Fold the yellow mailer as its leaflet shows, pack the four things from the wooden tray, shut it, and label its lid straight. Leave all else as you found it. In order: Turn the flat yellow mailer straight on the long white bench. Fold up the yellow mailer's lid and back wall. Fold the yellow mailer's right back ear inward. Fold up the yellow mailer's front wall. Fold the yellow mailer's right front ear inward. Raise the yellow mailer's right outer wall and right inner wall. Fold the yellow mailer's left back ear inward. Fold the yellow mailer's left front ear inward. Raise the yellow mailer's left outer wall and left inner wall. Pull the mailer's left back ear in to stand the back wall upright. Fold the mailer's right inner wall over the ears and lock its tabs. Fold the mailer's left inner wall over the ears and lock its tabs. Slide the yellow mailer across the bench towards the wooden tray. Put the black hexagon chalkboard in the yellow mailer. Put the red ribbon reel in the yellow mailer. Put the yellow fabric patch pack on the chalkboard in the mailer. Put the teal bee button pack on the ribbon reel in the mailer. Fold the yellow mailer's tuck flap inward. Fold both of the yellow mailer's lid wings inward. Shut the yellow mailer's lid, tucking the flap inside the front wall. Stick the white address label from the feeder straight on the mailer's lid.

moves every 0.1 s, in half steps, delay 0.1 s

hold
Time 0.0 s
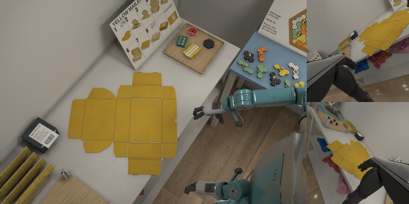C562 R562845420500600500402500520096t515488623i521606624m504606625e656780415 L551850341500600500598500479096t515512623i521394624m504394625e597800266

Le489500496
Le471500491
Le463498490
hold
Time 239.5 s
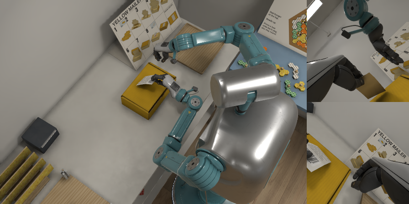C562 R511858508498600497418500557006t515536624i521557625m504558625e603816514 L507854474428549548541587472000t515462624i521452625m504448625e516853380

L513554494
L507530497
hold
hold
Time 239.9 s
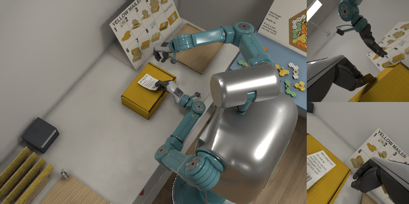C562 R511858507498600497418500557006t515536624i521557625m504558625e603816514 L509863474428550548541587472000t515463624i521452625m504448625e518854380

hold
R487500480 L498500500505498497500
R474500461500498500500 L498500500509496493500
R471498457 L498500502512496492500
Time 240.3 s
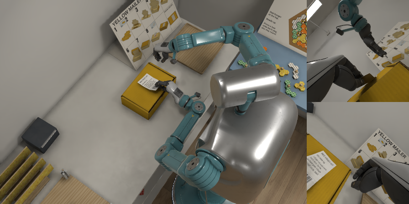C562 R509858505498600497417500557006t515536624i521557625m504558625e600817513 L509863474428550549543587475000t515463624i521452625m504448625e518854380

R476498463 L498500502509496493500
R486500477 L500500502507498495500
L500500500
L500500500500500500500
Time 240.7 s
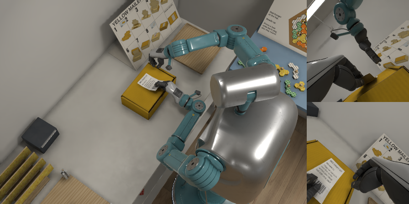C562 R505858498498600497417500556006t515536624i521557625m504558625e595819512 L508863474429550550547586481000t515463624i521452625m504448625e520855380

hold
hold
hold
hold
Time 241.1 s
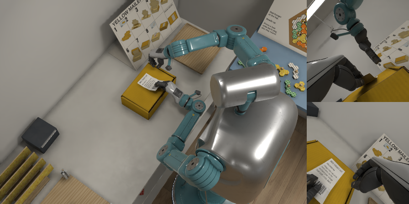C562 R505858498498600497417500556006t515536624i521557625m504558625e595818512 L508863474429550550547586481000t515463624i521452625m504448625e520855380

R502500502 Lt502493498
hold
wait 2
R489504484 L500500500502498498500
R475508465 L500500502507498497500
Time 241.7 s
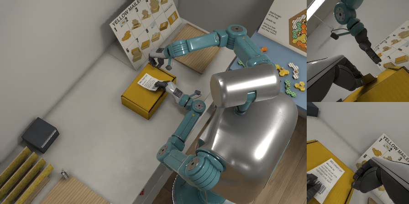C562 R505858498498600497417500556006t515536624i521557625m504558625e594819511 L508863474429550550547586481000t515463624i521452625m504448625e520855380

R464512449 L498500502507498495500
R461518443 L496500499507496495500
R466530448e457516477 L498502500
R476540461 L500504500
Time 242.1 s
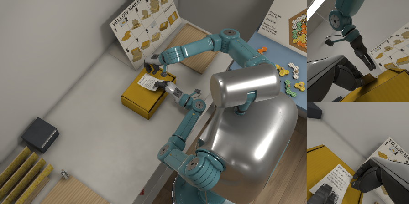C562 R498861488498600497417500556006t515536624i521557625m504558625e584822506 L508863474430550551550585486000t515463624i521452625m504448625e521855381

R484538477 L500506500
R490532486 L500506500
R495518493
Rt502500500
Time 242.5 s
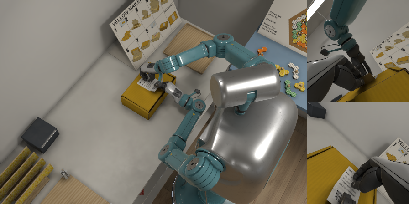C562 R494867483498600497417500556006t513536624i521557625m504558625e582825504 L508864474430550551550585486000t515463624i521452625m504448624e521855381

Rt503500500
Rt504500500
hold
Rt505500500 Lt501496499
Lt499500500i500499500m500501500
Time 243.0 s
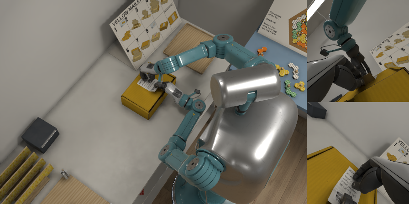C562 R494867483498600497417500556006t513536624i521557625m504557625e582825504 L508864474430550551550585486000t515463624i521452625m504448624e521855381

Rt506500501 Lt500501500m500499500
Lt500501500i500497501m500497500
Rt501502500i500499500m500499500 Lt501501499i500496501m500496500
Rt501506498i500496499m500498499 Lt501502499i500494502m500496500
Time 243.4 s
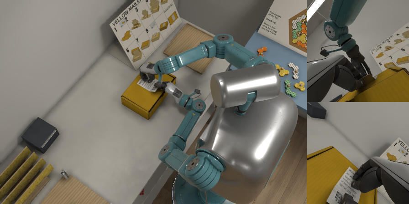C562 R494867483498600497417500556005t515537624i521557625m504557625e582825504 L508864474430549551550585486001t514466625i521453624m504447624e521855381

Lt502506500i500485503m500493501
R502512500t501503499i500498500 Lt502506500i500485502
Rt501501500i500501500m500501500 Lt502505500i501487501
Rm500501501 Lm500498500
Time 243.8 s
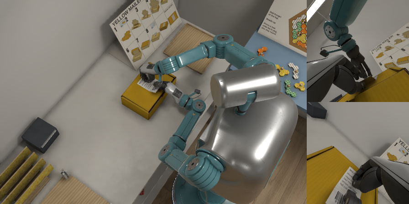C562 R494867483498600497417500556000t515540623i521553624m504555624e582825504 L508864474430549551550586486018t514473624i521440627m504439625e521855381

Rt500499501i500503501 Lt503502500i500499498
Rm500501501 Lt503501500
L504502499t503500500
L511502494
L518500489
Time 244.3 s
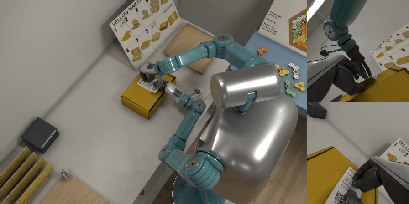C562 R494867483498600497417500556000t515540624i521554625m504555624e582825504 L508864474429549551550586486019t515473624i521439625m504438625e522855380

Rt501498500 L524500488t502500500
Ri500502500 L524500488
Rm500501500 L524500488
L523500486
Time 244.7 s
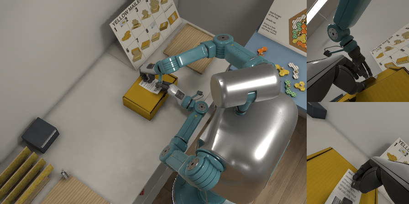C562 R494867483498600497417500556003t515537624i521554625m504555624e582825504 L511864472429549551550586486019t516472624i521439625m504438625e523856380

Rt501504499i500500501 L525500486t500499500
Rt501509498i500497500m500499500 L527500484e503504494
Rt501512497i500496498 L532498481t499500500
Rt501509498i500498499 L525500484
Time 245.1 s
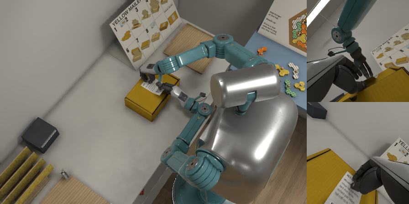C562 R494867483498600497417500556002t515538624i521554625m504555624e581825504 L516864469430549551550586486017t517471624i521439625m504438625e524857378

Rt500502500i500501500 L509502493t499499500
Rt500499501m500501501 Lt499498500
Rt500498501i500502501m500502501 Lt499498500
Rt500497501 Lt499498500
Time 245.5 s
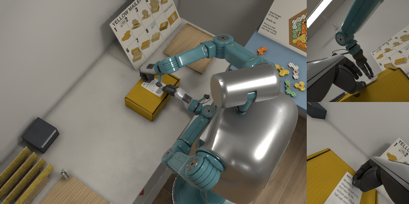C562 R494867483497600497417499556000t516542623i521554624m504555624e582825504 L519864467430549551550585486016t516470624i521439625m504438625e525858378

Ri500502501
Rt500496501
Ri500503501
L498502502
hold
Rt500496501
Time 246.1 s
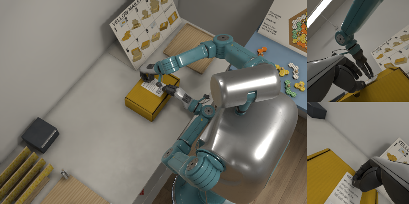C562 R494867483497600497417499556000t516541623i521554624m504555624e582825504 L518864467430549551550585486015t515468624i521439625m504438625e525858378

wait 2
R512510498t500496501i500504501m500503501 L491478472e487510471
R524508492500502498500t500495501 L475456443e473518443
R531508487t500490501i500509501m500508501 L450456427
R529508485t500495500i500503500m500503500 L428466425500500500500t500502500i500497500m500497500
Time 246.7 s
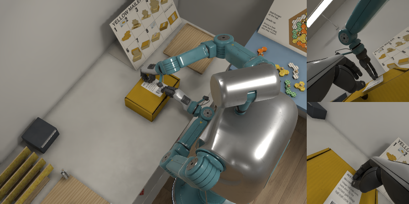C562 R497867482497600498418499557006t515537624i521558625m504558625e584826504 L515859459430550551550585486015t515468624i521439625m504438625e519860368

R527508486498500498500t500492500i500507500m500507500 L411472426498502500500e419490415
R525508486t500498500i500502499m500502500 L406474429496508499500t500503500i500496500m500497500e412476410
R523508486t500493500i500507499m500507500 L407474438486520500500t500507500i500492500m500493500e403456400
R520508487t500497500i500503499m500503500 L411472450478530498500t500503500i500497500m500497500e398434394
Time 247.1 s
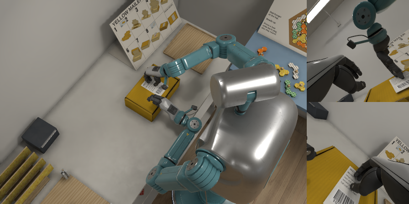C562 R501867479497600497418499557021t515529624i521566625m504564625e586827505 L497853444433552553550584481021t515471624i521435625m504435625e501855348

R515506492t500492500i500509500m500509501 L420474460478534498500t500507500i500494500m500493500e410422399
R511506494t500489500i500511500m500514501 L432478468480530499500t500503500i500498500m500498500e430420411
Rt500484500i500513500m500521500 L447484477484524499500t500508500i500493500m500493500e451430433
R504502501t500482500i500517500m500525500 L460486483488518498500t500510500i500490500m500491500
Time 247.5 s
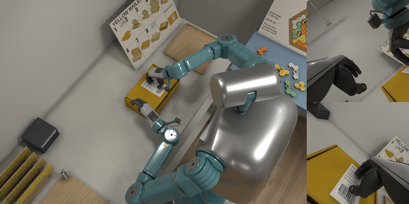C562 R504867477497600497418499557041t515520624i521577625m504574624e587827505 L481848436446561558544579457033t515477624i521429625m504429625e485839330

R502478502494500501500t500482500i500519500m500530498 L477494490
R505450509487500506500t500484500i500517500m500530497 L492498497498502500500m500495500
R525432533482500513500i500508500m500510499 L500500500
R547436559477500516500m500495502e596460543
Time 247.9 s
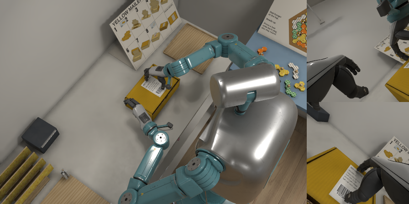C562 R505860478494599491418500557091t515498624i521599625m504609622e592824509 L477847434450564558542577451051t515486624i521420625m504420625e483835326

R563454582475500516500m500490503
R570470591477500514500m500493502
R570478589479500515500
R564482580480500513500
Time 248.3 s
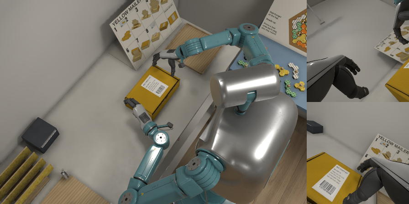C562 R518851494483595475418500557089t515495624i521599625m504600625e619815515 L477847435450564558542577451052t515487624i521420625m504420625e483835326

R552486566484500509500
R538490549488500508500
R520494526
R507498509
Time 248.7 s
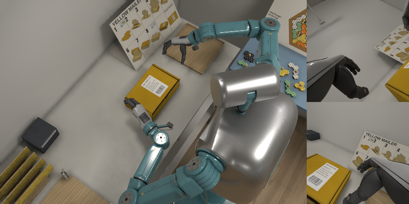C562 R527848507476591465418500557089t515495624i521599625m504599625e633808514 L477847434450564558542577451052t515487624i521420625m504420625e483835326

hold
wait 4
L502500500
hold
hold
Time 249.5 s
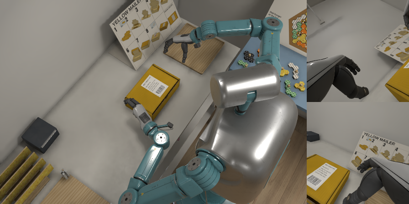C562 R528848507476591465418500557089t515495624i521599625m504599625e633808514 L478847434450564558542577451052t515487624i521420625m504420625e483836326

hold
R491506484504500499500t500505500i500495500m500495500
R481512468509500495500t500507500i500492500m500492500
R473516453511500494500t500508500i500492500
R469518444515500492500t500510501i500493501m500497500
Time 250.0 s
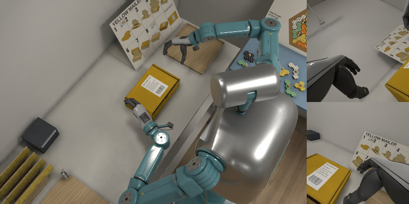C562 R525850503478593469418499557077t515501624i521593625m504593625e627811514 L478847435450564558542577451052t515487624i521420625m504420625e483836326

R465520441517500493500t500502500i500497500m500498500e433534501
R463520441517502493500t500505500i500493500m500493500
R464520439515500492500t500508500i500489500m500488500
R464520437515500492500t500510500i500488500m500488500
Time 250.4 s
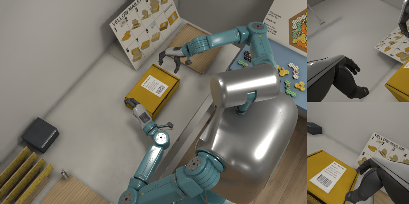C562 R518854491483597480418497557064t515507625i521585625m504587625e612819513 L478847435450564558542577451052t515487624i521420625m504420625e483836326

R464520439517500493500t500510500i500488500m500488500
R465522441517500493500t500509500i500488500m500488500
R468534448515500494500t500509500i500488500m500488500
R475544457511500496500t500510500i500487500m500488500
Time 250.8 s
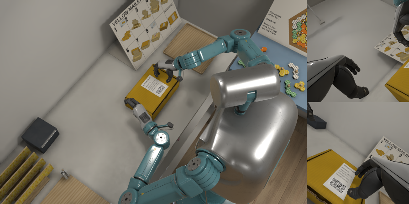C562 R511859478488599492417495556037t515519625i521570626m504572626e596827508 L478847434450564558542577451052t515487624i521420625m504420625e483836326

R486548475507500497500t500511500i500494500m500489500e475520482
R495544491t500504499i500498499m500498499
R503528496t500503500i500503500m500501500
R509514495t500499500i500504500m500504500
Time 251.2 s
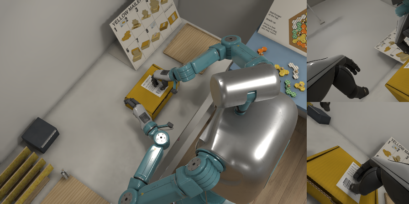C562 R508867474490599497418493556017t515529625i521561625m504561625e593830506 L478847435450564558542577451052t515487624i521420625m504420625e483835326

R511514494t500494500i500507500m500506500
R511514494t500492500m500506500 L498500500
Rt500489501m500506500
R507508497498500498500t500488502i500502500m499505501
